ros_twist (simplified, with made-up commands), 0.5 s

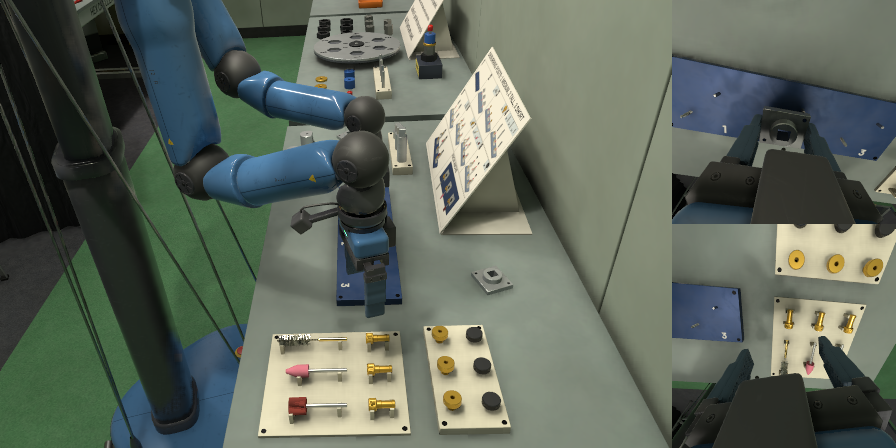R 309 -456 131, 0 0 -100, 0 -100 0, 94. L 398 -172 59, -1 1 -100, -25 -97 0, 60. Base. Camera 131 -1084 707, 18 80 -57, 97 -25 -5

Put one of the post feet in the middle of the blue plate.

right_twist: {linear: {x: 0.000, y: 0.000, z: 0.000}, angular: {x: 0.00, y: 0.00, z: 0.00}}
right_gripper: {position: 0.094}
left_twist: {linear: {x: 0.000, y: 0.000, z: -0.011}, angular: {x: 0.00, y: 0.00, z: 0.00}}
left_gripper: {position: 0.051}
cmd_vel: {linear: {x: 0.000, y: 0.000}, angular: {z: 0.000}}
